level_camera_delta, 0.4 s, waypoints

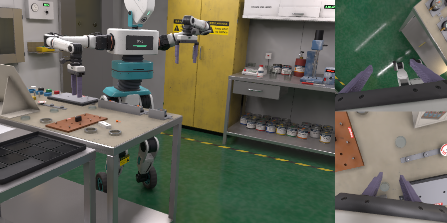R -498 420 1893, 1 100 1, -64 0 77, 58. L 130 240 2217, 0 100 0, -86 0 -51, 128. Base. Camera 512, 1 25 97, 100 -5 0

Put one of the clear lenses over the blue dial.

R403515444499490501500 L500500500 B500500500
